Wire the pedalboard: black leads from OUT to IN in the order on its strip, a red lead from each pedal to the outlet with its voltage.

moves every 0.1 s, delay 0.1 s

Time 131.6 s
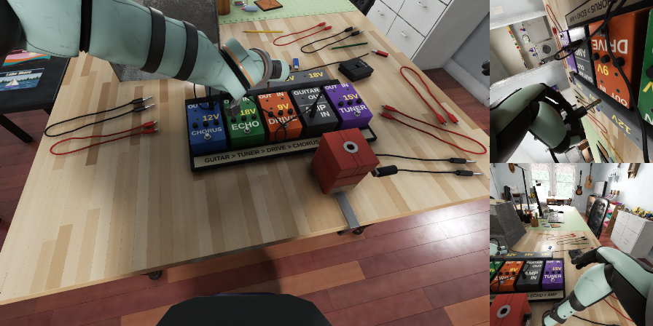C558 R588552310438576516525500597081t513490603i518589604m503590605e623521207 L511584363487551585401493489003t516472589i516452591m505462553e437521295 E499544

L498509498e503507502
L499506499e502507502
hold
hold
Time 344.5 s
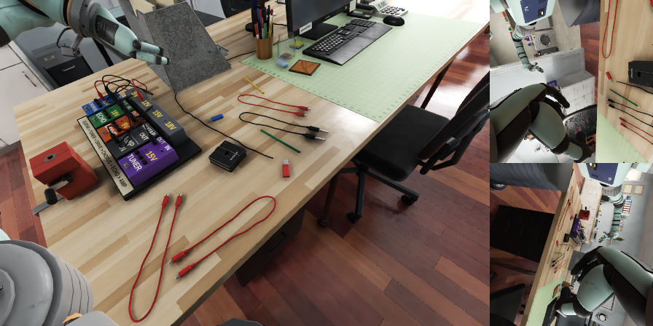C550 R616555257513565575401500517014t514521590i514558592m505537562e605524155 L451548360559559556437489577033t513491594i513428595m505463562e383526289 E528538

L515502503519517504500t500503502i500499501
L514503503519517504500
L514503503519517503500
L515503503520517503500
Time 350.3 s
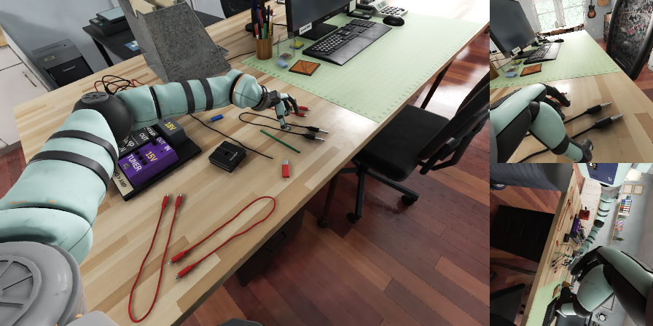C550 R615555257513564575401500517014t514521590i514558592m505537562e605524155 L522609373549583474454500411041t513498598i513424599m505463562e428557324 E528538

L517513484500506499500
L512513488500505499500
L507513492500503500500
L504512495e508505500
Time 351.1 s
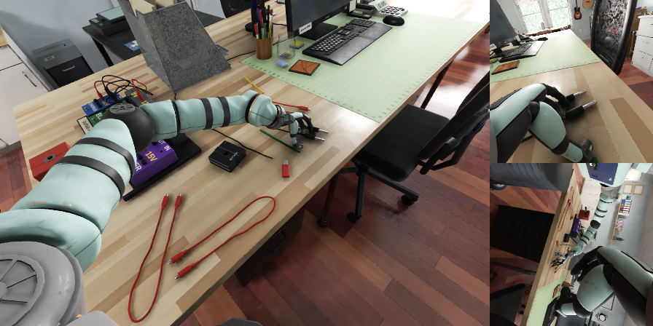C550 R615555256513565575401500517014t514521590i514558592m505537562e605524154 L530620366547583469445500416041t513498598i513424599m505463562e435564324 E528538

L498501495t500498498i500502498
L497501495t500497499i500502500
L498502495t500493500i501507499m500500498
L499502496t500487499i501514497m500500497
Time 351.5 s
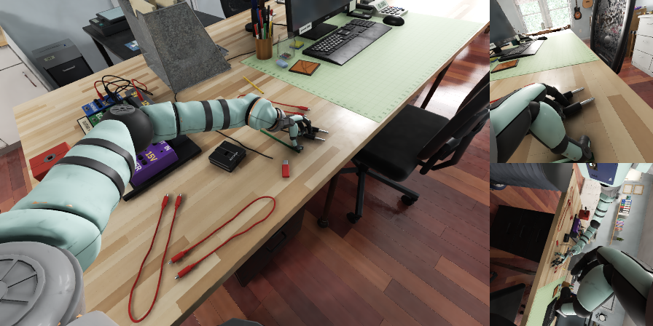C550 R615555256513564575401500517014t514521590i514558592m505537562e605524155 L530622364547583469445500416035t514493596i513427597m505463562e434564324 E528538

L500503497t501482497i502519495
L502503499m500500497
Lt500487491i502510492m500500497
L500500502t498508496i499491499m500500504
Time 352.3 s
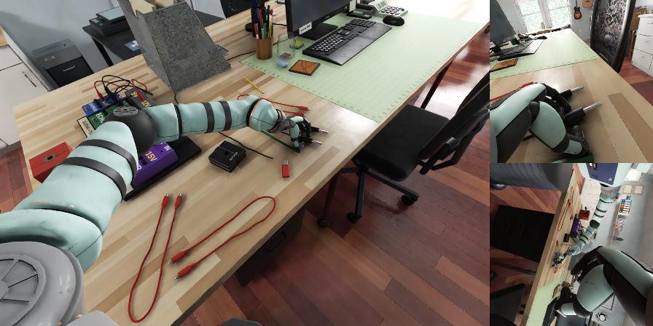C550 R615555256513564575401500517014t514521590i514558592m505537562e605524155 L530623365547583469445500416019t514483589i514439591m506464560e436565324 E528538

L501499502i501505500
L501500501t500496500
L501499501t501496500i500503500
L501499501
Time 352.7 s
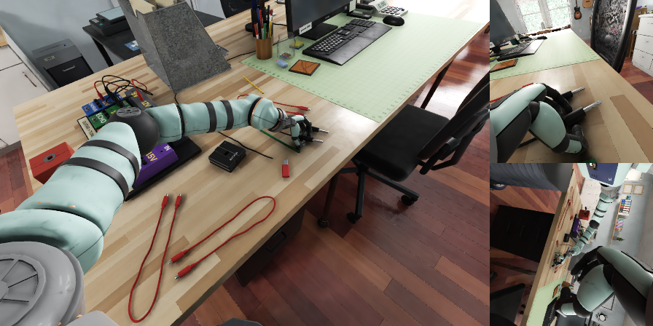C550 R615555257513565575401500517014t514521590i514558592m505537562e605524155 L531623366547583469445500416014t514480591i515444592m506464561e437566323 E528538

L501499501t500501500i500502500
L500499501t500496498i501506497m500499499
Lt501490496i502511495m500500498
Lt501486495i502512494m500500497
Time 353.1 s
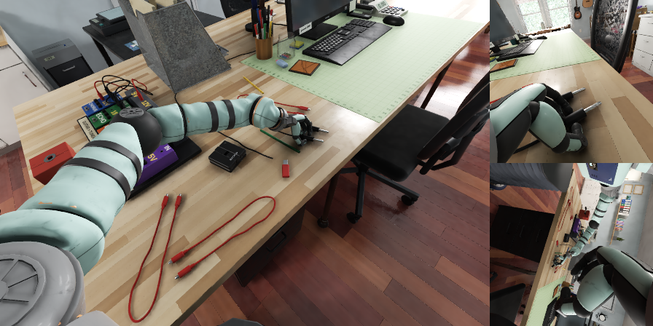C550 R615555256513565575401500517014t514521590i514558592m505537562e605524154 L532623367547583469445500416008t514476590i515448590m506463561e438566323 E528538

Lt500503501i500497502m500500502
Lt500499500i500501500m500500502
Lt501493498i501507497m500500499
Lt501490496i502510495
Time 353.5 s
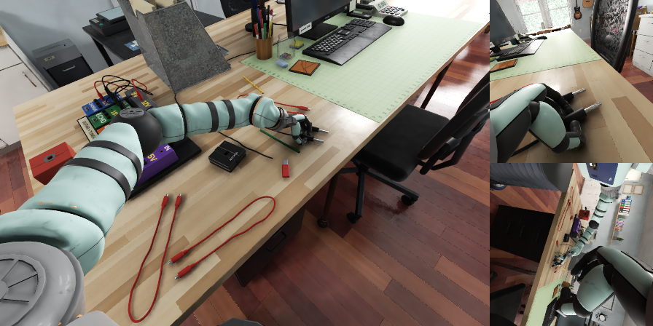C550 R615555256513564575401500517014t514521590i514558592m505537562e605524154 L532623367547583469445500416005t514474589i515450590m506464561e438566323 E528538

Lt501493497i501507497m500500497
L499496499t501491496i501509496m500500497
L499492499
L499484499t501491496i502511495m500500497
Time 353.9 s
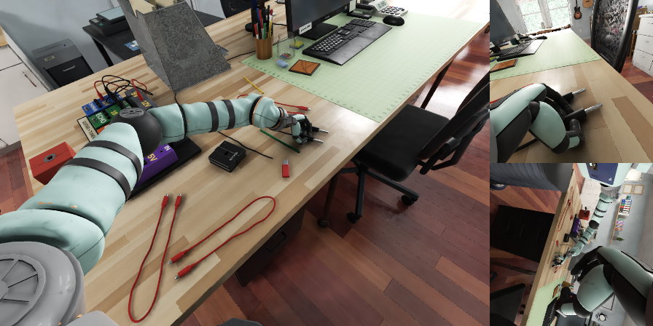C550 R615555256513565575401500517014t514521590i514558592m505537562e605524154 L532623367547583469445500416002t514472589i515451590m506464558e438566323 E528538

L499475499t501490496
L499465498t502489496i503512494m500500498
L499457498t502489495m500499498
L499452499i503512493
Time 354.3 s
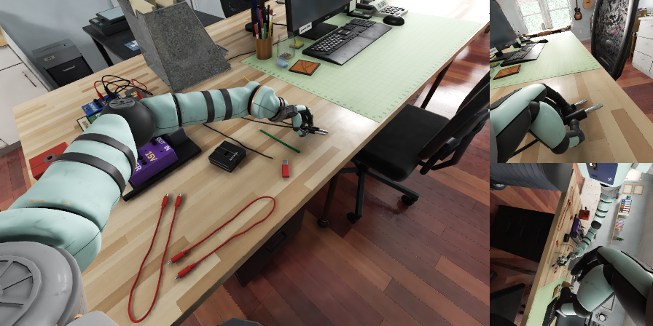C550 R615555256513564575401500517014t514521590i514558592m505537562e605524154 L532610367547583469445500416002t514472590i515452591m506463555e435557325 E528538

L499451499t502488494i503512492
L499453499m500499499
L499456499500501500500t502487494
L499466499i503513492
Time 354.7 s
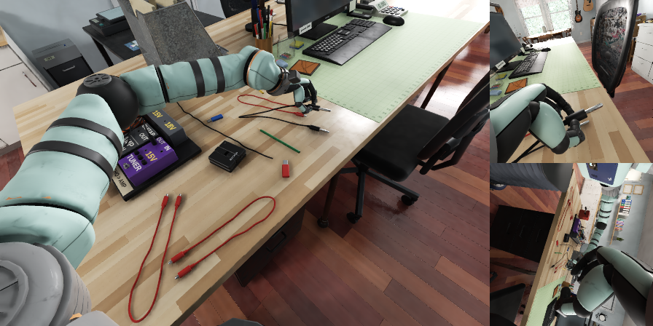C550 R615555256513564575401500517014t514521590i514558592m505537562e605524154 L532590367547583469445500416003t514472590i515452591m506462553e433547325 E528538

L499478499
L499488499i503513491
Lt502486493i503514491
hold
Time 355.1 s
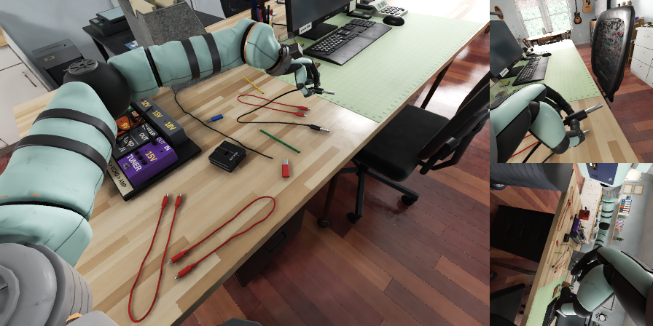C550 R615555256513564575401500517014t514521590i514558592m505537562e605524154 L532582367547583469445500417003t514472590i515452591m506462553e433544325 E528538

Li503514490
hold
hold
hold
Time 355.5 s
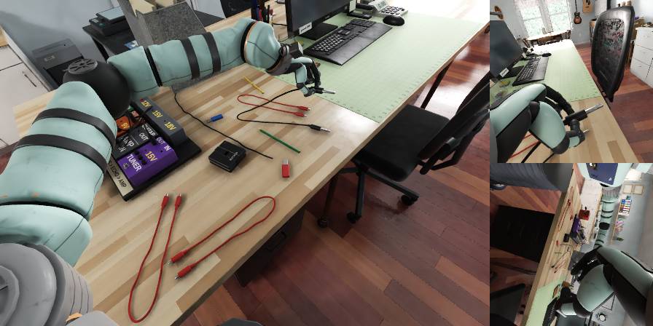C550 R615555256513565575401500517014t514521590i514558592m505537562e605524154 L532582367547583469445500417003t514472590i516452591m506462553e433544325 E528538

hold
hold
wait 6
L497494501501499499500t502484492i503516488
L496487504502498499500t503483491
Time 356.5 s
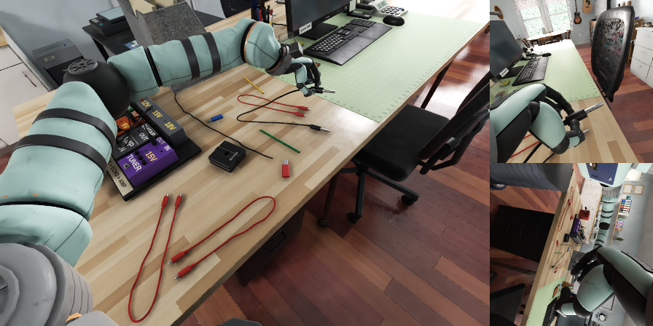C550 R615555256513565575401500517014t514521590i514558592m505537562e605524154 L532582367547583469445500417003t514472590i516452591m506462553e433544325 E528538

L494478507503496498500i504517487
L491470510504495497500
L489461513505494496500i504517487
L488455515506492495500
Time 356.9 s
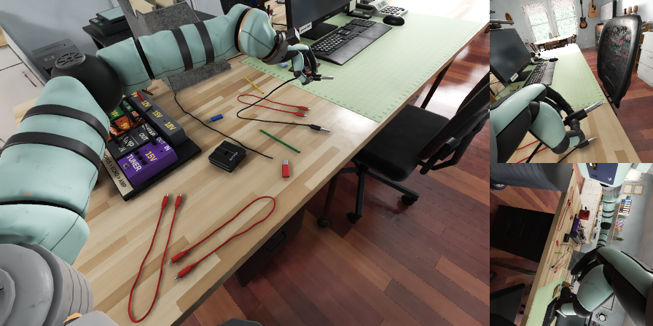C550 R615555256513564575401500517014t514521590i514558592m505537562e605524154 L530574370551583475449505414003t515472590i515452591m506462553e431540324 E528538

L487453516506492495500
L487453516506492495500
L487452516506492495500
L488452514506492496500
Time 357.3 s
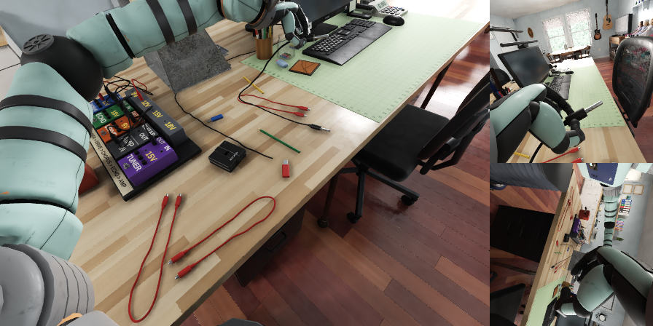C550 R615555256513564575401500517014t514521590i514558592m505537562e605524154 L524551379560580491462518409003t515472590i515452591m506462553e427531322 E528538

L490451511506492496500
L493450507507492495500
L496449503507492495500
L497449500506491495500
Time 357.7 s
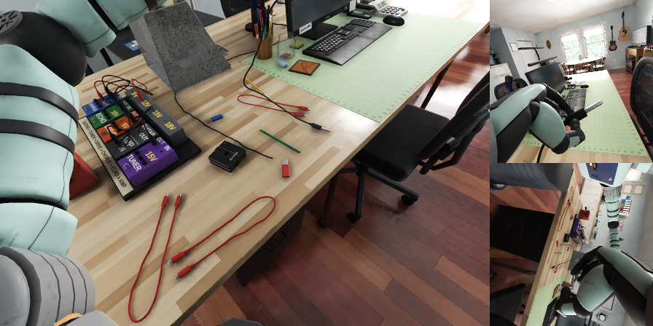C550 R615555256513565575401500517014t514521590i514558592m505537562e605524154 L521532384565576504473527408003t515472590i515452591m506462553e427526320 E528538

L498448499506491495500
L499448498507492495500
L499448497507492495500
L499448497507492495500
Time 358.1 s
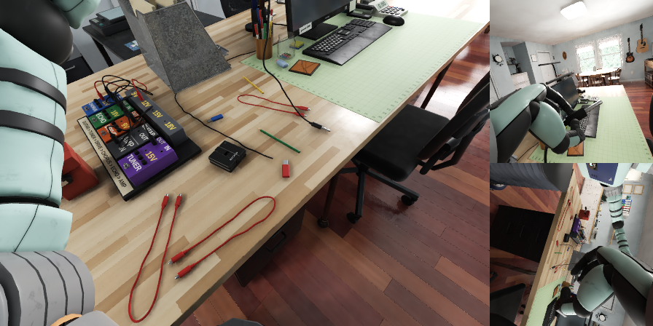C550 R615555256513564575401500517014t514521590i514558592m505537562e605524154 L521510385569570519487537408003t515472590i515452591m506462553e430517318 E528538

L499448498506492495500
L499450498506492495500
L499456498506493496500
L498463498505494496500
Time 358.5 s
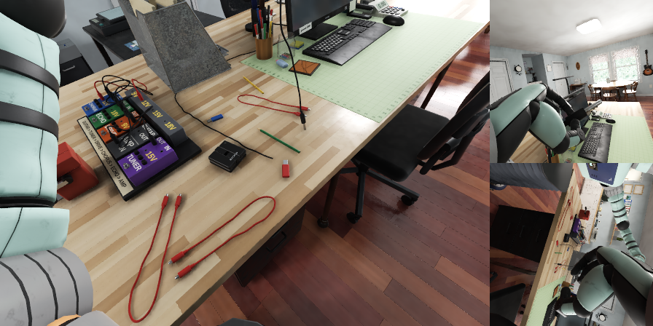C550 R615555257513564575401500517014t514521590i514558592m505537562e605524155 L521485385570562535503547412003t515472590i515452591m506462553e437507313 E528538

L498474498504496497500
L498483498502497498500
L498491499501498499500
hold
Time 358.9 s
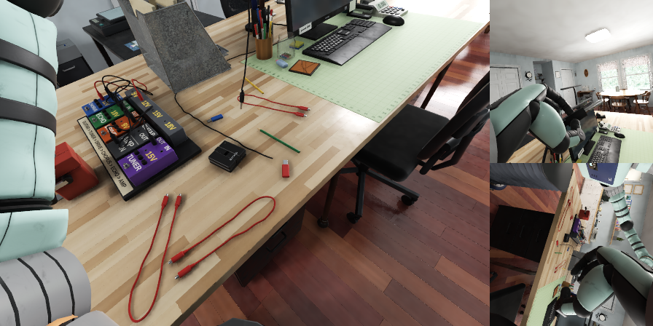C550 R615555257513565575401500517014t514521590i514558592m505537562e605524155 L521475384570558542510550414003t515472590i515452591m506462553e440504312 E528538

hold
hold
hold
hold
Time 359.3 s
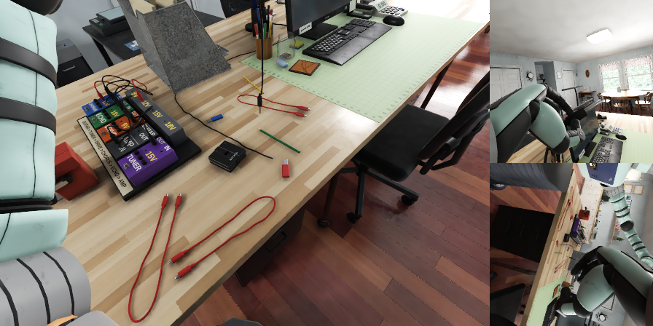C550 R615555257513565575401500517014t514521590i514558592m505537562e605524154 L521475385570558542510551414003t515472590i515452591m506462553e440504312 E528538

hold
hold
hold
Lt501483492i504517486
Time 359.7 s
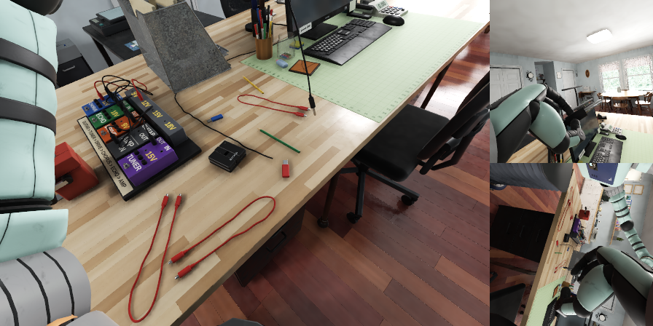C550 R615555256513564575401500517014t514521590i514558592m505537562e605524155 L521475385570558542510551414003t515472590i515452591m506462553e440504312 E528538

hold
hold
L497499496500501500500
L497499492
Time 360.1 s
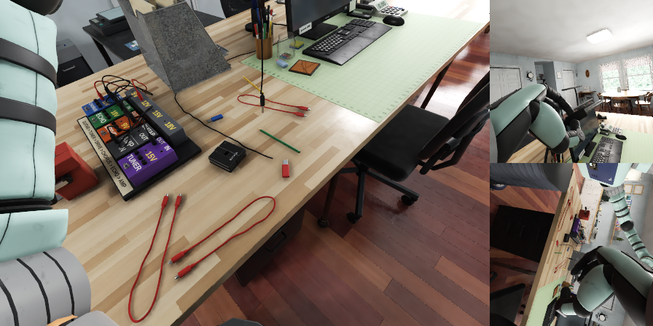C550 R615555256513565575401500517014t514521590i514558592m505537562e605524154 L521475384570558542510551414003t514472590i516452591m506462553e440504312 E528538

L497498485500503500500
L497497477500505500500
L497497469500506500500e481497495
L497497462500507500500
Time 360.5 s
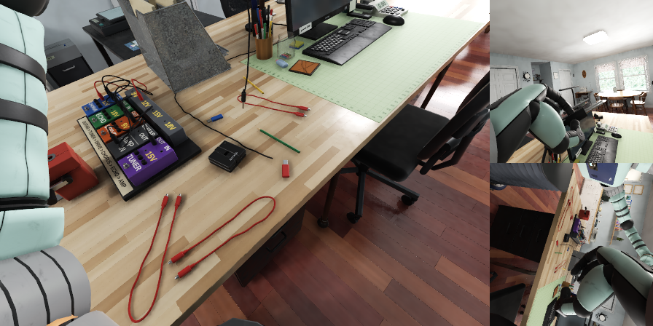C550 R615555256513565575401500517014t514521590i514558592m505537562e605524154 L520475378572558539506551414003t514472590i516452591m506462553e435504311 E528538

L496497458500508500500
L496497457500509500500
L497497457499509500500
L497497457499509501500
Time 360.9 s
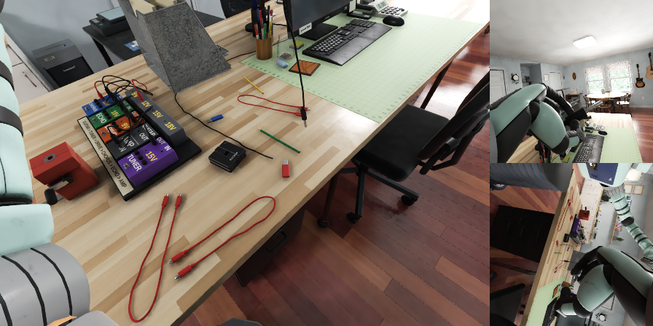C550 R615555257513564575401500517014t514521590i514558592m505537562e605524155 L519474358577557530495551414003t514472590i516452591m506462553e424503308 E528538

L497497457500509501500
L497497457500509500500
L497497457499509500500
L497497457499509500500
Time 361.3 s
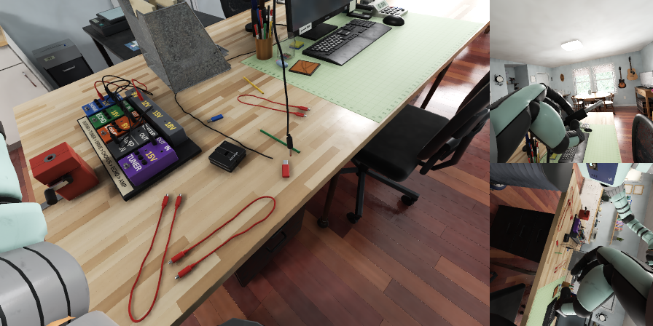C550 R615555257513564575401500517014t514521590i514558592m505537562e605524155 L519474342579557521486551415003t514472590i516452591m506462553e419503306 E528538

L497497458500509500500
L497497458500509501500
L497497462500508501500
L497497467500507500500
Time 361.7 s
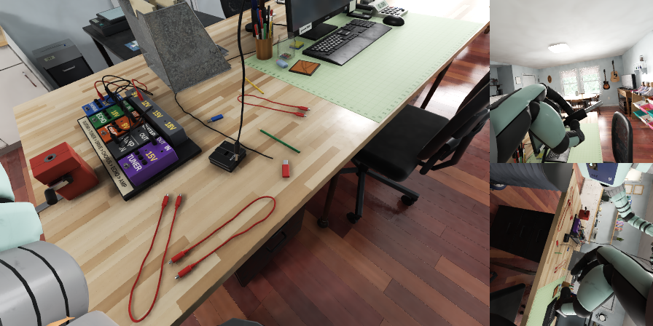C550 R615555257513565575401500517014t514521590i514558592m505537562e605524155 L518473323581557511475551418003t514472590i516452591m506462553e415502304 E528538

L498498476499506500500
L498498485
L498498491500502500500
hold
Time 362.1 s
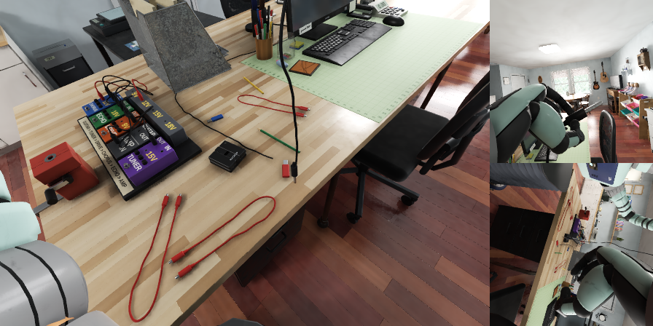C550 R616555257513565575401500517014t514521590i514558592m505537562e605524155 L518473312582558504468550420003t514472590i516452591m506462553e414502303 E528538

Lt503483492
hold
hold
hold
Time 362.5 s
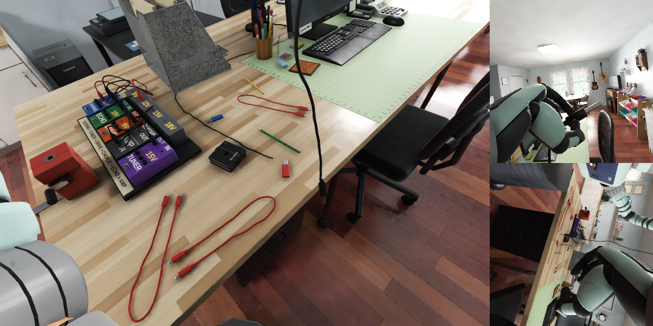C550 R615555257513565575401500517014t514521590i514558592m505537562e605524155 L518472311582558503467551420003t515472590i516452591m506462553e413502303 E528538

hold
hold
hold
B495502500
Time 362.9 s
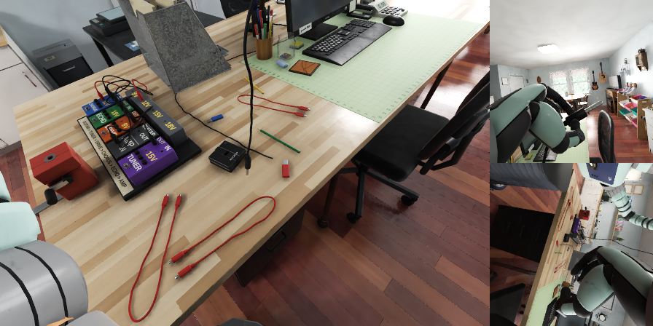C550 R616555257513564575401500517014t514521590i514558592m505537562e605524155 L518472311582558503467551420003t515472590i516452591m506462553e413502303 E528538

B484506500
B472510500
B461514500
B452517499
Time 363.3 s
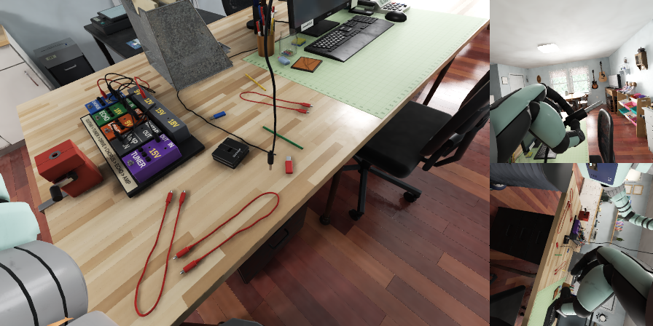C550 R615556256513565575401500517014t514521590i514558592m505537562e603523152 L517473311581558503467550420003t515472590i516452591m506462553e411501300 E528538

L496498497 B446519499
B443521500
B442521500
B443520499
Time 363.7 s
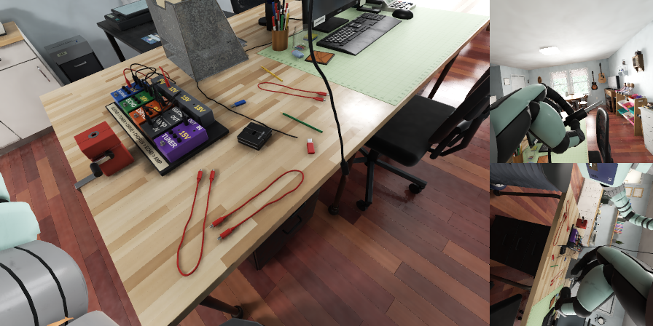C550 R615555256513564575401500517014t514521590i514558592m505537562e605524155 L517472311582558503467551420003t515472590i516452591m506462553e413502303 E528538

B447519499
B454517500
B464513500
B475509500
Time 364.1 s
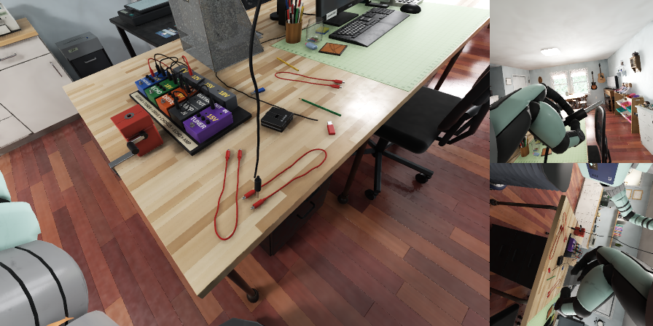C549 R616555257513564576401500517014t514521590i514558592m505537562e605524155 L518472311582557503468551420003t515472590i516452591m506462553e414502303 E528538

B486505500
B496504500
B501512500
B501526500
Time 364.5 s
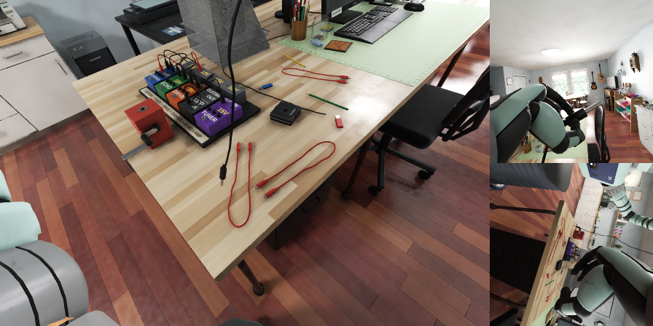C549 R616555257513564575401500517014t514521590i514558592m505537562e606524156 L518473312582558503467551420003t515472590i516452591m506462553e414502304 E528538

B501539501
B501548501
B501555501
B500560501
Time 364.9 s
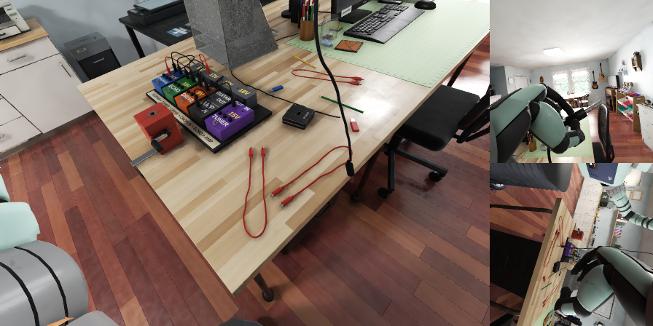C550 R615555257513564575401500517014t514521590i514558592m505537562e602524157 L516472312582557503468551420003t515472590i516452591m506462553e409502304 E528538

B500560501
B501557501
B501550501
B501541501
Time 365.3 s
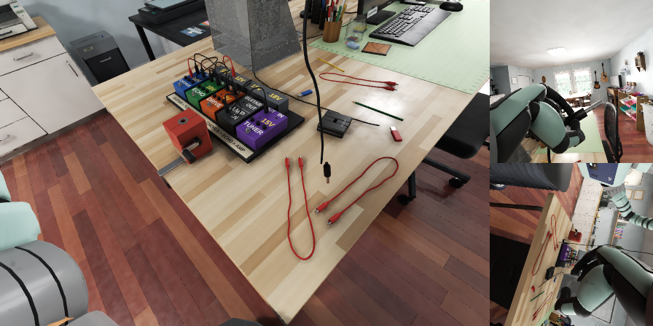C550 R616555257513565575401500517014t514521590i514558592m505537562e606524155 L518473311582558503467551420003t515472590i516452591m506462553e414502303 E528538

B500530500
B500517500
hold
Lt503484493i504517485
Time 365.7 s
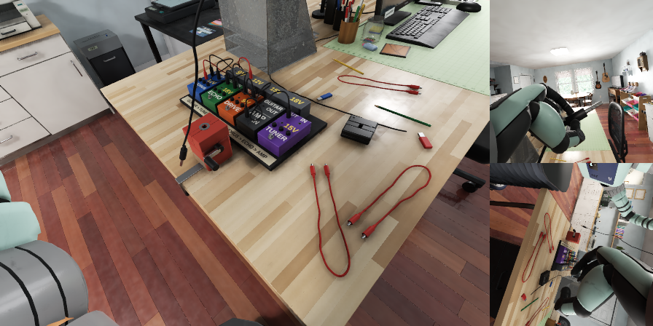C550 R616554256513565575401501517014t514521590i514558592m505537562e607524154 L518473311582557503468551420003t515472590i516452591m506462553e416501302 E528538

hold
hold
hold
hold
